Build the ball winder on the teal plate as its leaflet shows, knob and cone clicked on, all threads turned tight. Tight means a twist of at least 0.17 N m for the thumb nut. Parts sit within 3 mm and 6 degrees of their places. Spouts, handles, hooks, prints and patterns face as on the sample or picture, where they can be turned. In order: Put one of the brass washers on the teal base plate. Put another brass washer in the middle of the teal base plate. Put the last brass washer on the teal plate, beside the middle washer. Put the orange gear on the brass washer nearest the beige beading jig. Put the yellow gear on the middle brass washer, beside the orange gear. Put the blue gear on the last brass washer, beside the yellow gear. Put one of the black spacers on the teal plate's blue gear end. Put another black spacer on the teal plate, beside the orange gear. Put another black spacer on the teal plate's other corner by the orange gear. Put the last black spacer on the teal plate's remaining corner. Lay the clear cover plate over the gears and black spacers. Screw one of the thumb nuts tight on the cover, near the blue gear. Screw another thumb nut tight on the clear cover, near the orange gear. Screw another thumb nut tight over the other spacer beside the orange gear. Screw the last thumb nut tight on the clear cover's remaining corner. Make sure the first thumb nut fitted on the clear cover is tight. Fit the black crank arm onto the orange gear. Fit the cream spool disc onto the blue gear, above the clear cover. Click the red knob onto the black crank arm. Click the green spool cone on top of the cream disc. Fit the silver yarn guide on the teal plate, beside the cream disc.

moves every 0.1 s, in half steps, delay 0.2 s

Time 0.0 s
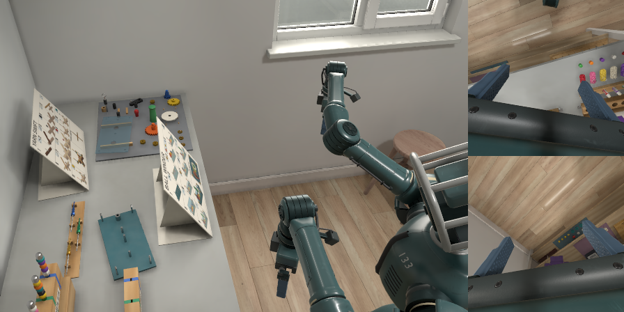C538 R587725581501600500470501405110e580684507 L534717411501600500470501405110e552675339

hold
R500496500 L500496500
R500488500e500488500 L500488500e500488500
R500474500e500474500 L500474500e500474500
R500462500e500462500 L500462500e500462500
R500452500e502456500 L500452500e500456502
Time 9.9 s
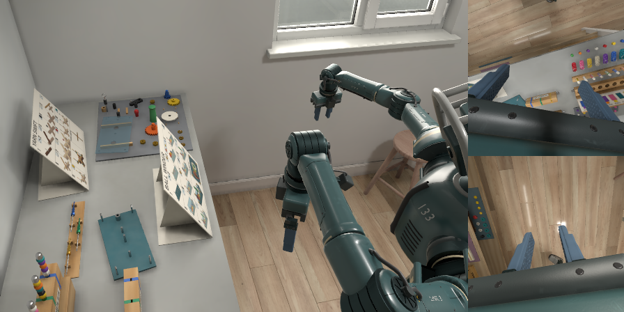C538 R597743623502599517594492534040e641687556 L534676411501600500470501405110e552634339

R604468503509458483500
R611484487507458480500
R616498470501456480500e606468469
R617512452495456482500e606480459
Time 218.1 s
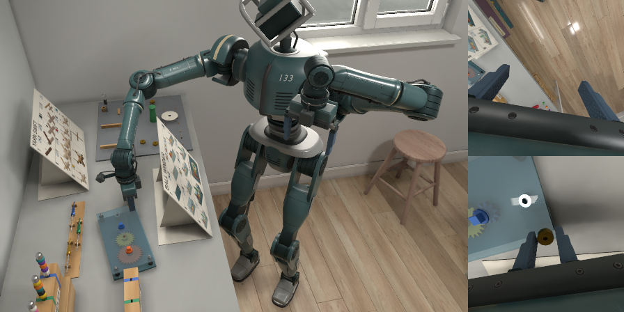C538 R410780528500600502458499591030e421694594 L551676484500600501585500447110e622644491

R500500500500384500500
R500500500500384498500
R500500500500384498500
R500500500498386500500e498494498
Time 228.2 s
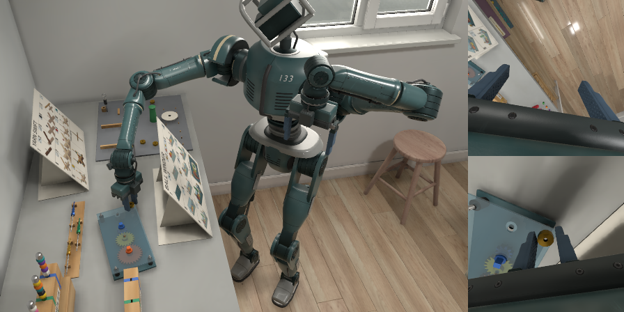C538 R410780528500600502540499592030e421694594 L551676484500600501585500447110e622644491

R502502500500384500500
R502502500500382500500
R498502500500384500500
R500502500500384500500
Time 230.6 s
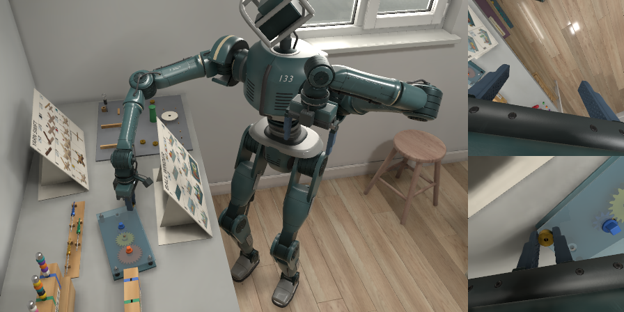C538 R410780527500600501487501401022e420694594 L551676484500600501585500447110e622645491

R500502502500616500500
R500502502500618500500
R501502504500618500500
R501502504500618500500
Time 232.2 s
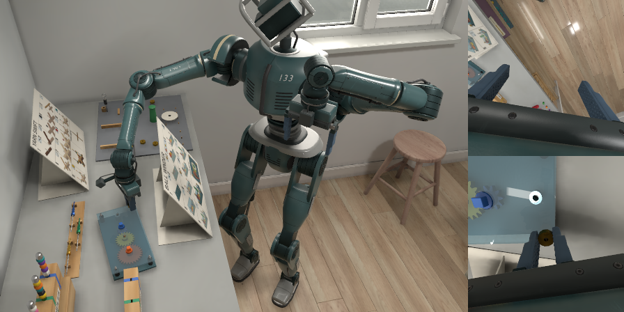C538 R410780527500600501446499584022e421694594 L551676484500600501585500447110e622644491

R502502502500540500500
R502502502500540498500
R502504502500544498500
R502504502500570500500
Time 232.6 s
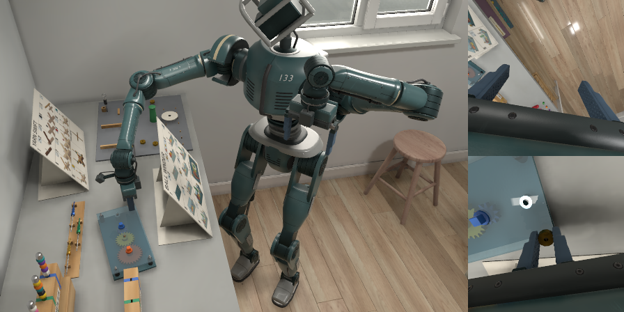C538 R410780527500600501471499596022e421694594 L551676484500600501585500447110e622644491

R502504502500598500500e500498498
R502504502500614500500
R502504502500618500500
R502504502500618500500
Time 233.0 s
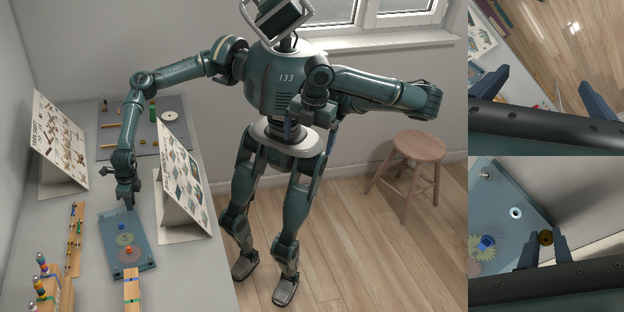C538 R410780527500600501519499598022e421694594 L551676484500600501585500447110e622644491

R502504502500610500510
R502504502500572500508
hold
R502504500500506498500
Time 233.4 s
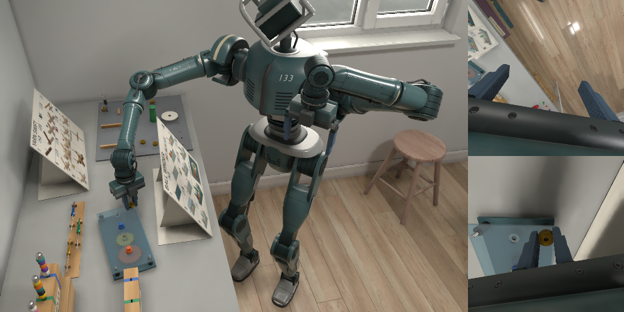C538 R410780528500600501584499554022e421694594 L551676484500600501585500447110e622644491

hold
hold
R502504500500454500500
R502504500500408500500
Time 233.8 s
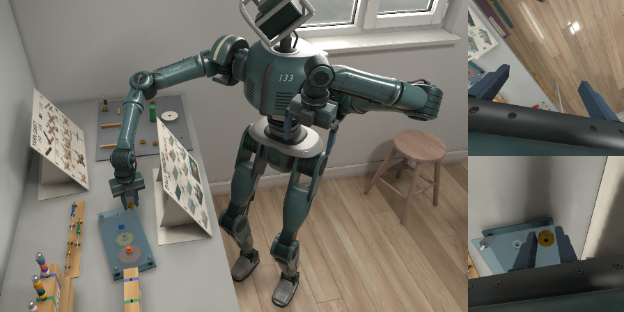C538 R410780528500600501591499542030e421695594 L551676484500600501585500447110e622644491

R504504497500384500500e499492494
R504504497500382498500
R500504500500382500500
R500504500500382500500
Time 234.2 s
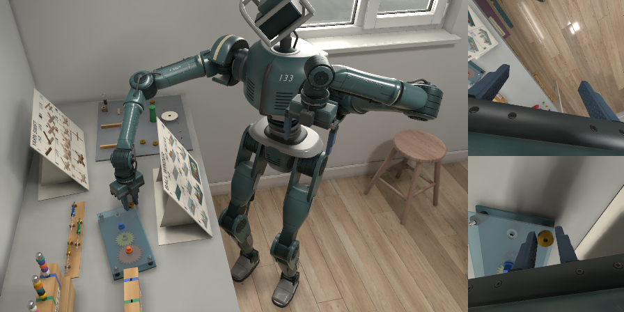C538 R410780528500600501558499581030e420694594 L551676484500600501585500448110e622644491

R502504500500382500500
R500504500500384500500
R500504500500384500500
R500504500500384500500
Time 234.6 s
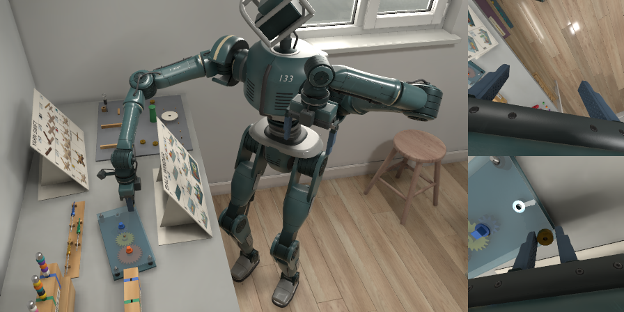C538 R410780528500600501478499598030e420694594 L551675484500600501585500447110e622645491

R500504500500382500500
R500504500500382500500
R500504500500384500500
R500504500500384500500
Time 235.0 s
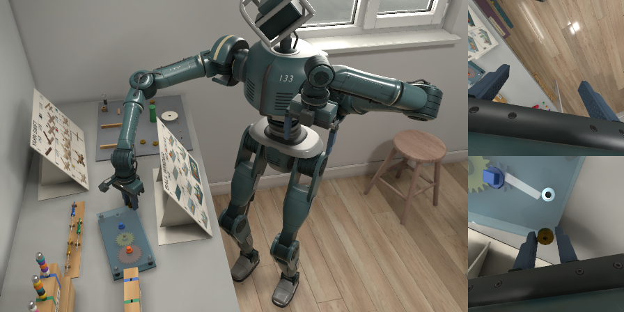C538 R410780528500600501413500550030e420694594 L551675484500600501585500447110e622645491

R500504500500384500500e501498494
R500504500500388500500
R500504500500414500500
R500504500500442500500
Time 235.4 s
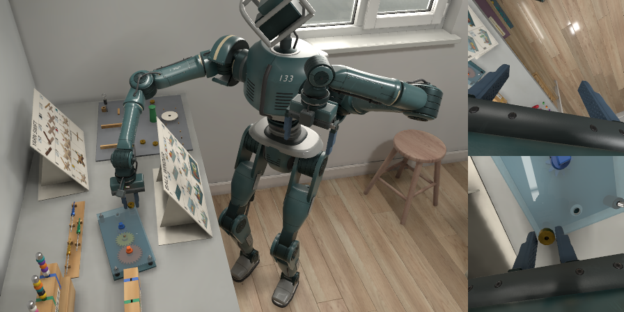C538 R410780528500600501405500470030e420694594 L551675484500600501585500447110e622644491

R498504500500458500500
R498504500500462500500
R498504500500462500500
R498504500500456500500
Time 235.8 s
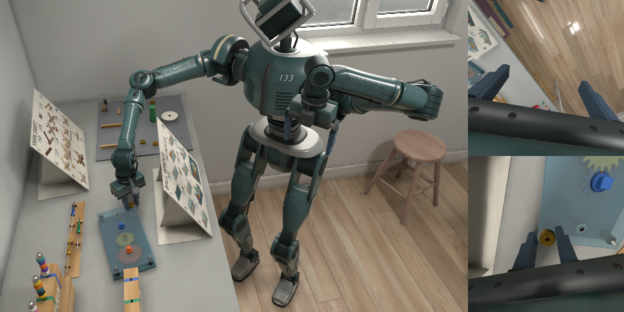C538 R411780528500600501430501428030e421693594 L551676484500600501585500447110e622644491

R498504500500432500500
R498504498500412500500
R498504498500434500500
R500504500500472500471
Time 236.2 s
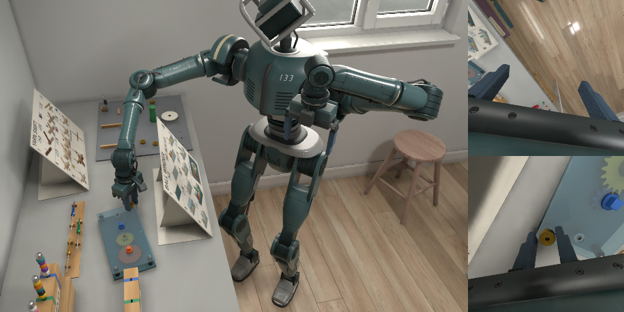C538 R410780528500600501460501408030e420694594 L551676484500600501585500447110e622644491

hold
hold
hold
R498504502500508500500
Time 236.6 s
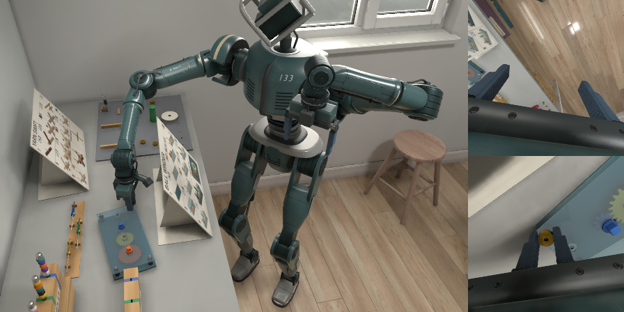C538 R410780527500600501488501401022e421694594 L551676484500600501585500448110e622644491

R498504502500546500500
R498504502500590500500e499498496
R498504502500614500500
R498504502500618500500
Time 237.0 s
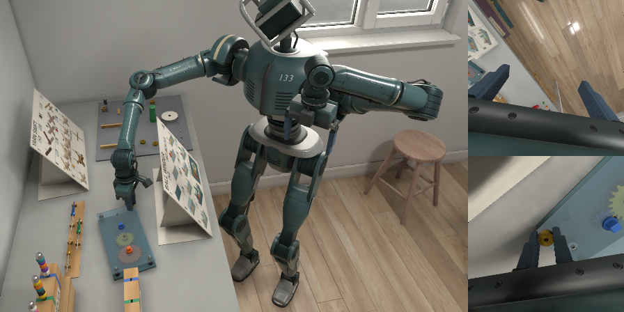C538 R410780527500600501477501403022e421694594 L551676484500600501585500447110e622644491

R499504504500618500500
R499504504500620500500
R501504504500620500500
R501504504500620500500e500500498
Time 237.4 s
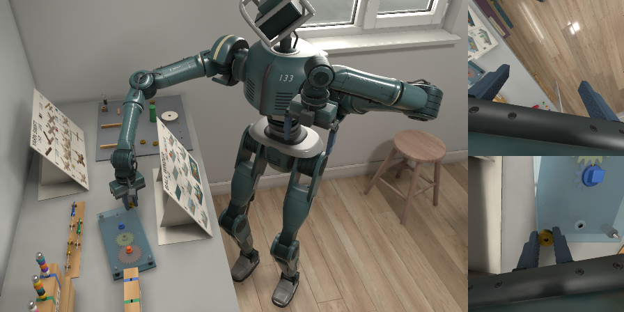C538 R410780527500600501414501449022e421693593 L551676484500600501585500447110e622644491

R501504504500620500500
R501504504500620500500
R501504504500620498500
R503504504500618498500
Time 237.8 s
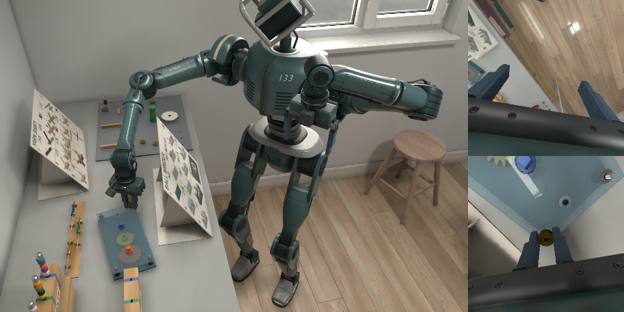C538 R410780527500600501404500529022e421693593 L551675484500600501585500447110e622644491

R503504504500618500500
R503504504500620500500e498498502
R503504504500620498500
R503504504500620498500
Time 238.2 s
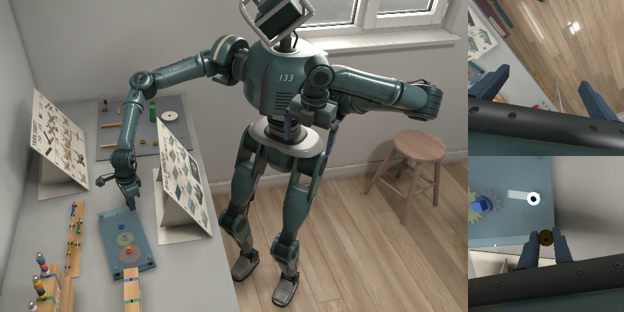C538 R410780527500600501457499590022e421694594 L551676484500600501585500447110e622644491

R502504502500618498500
R502504502500618498500
R502504502500620500500e500498500
R502504502500612500510
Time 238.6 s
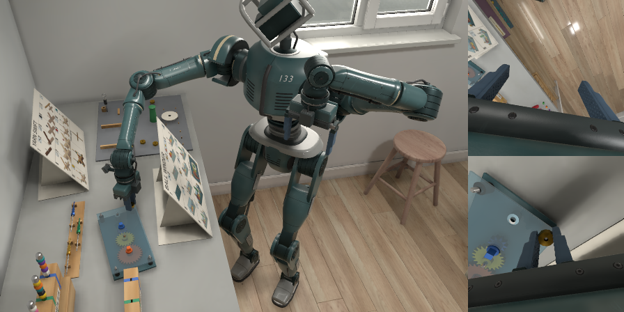C538 R410780528500600501538499593022e420694594 L551675484500600501585500447110e622645491

R502504500500574500508
hold
R504504499500508498500
R504504499500494498500
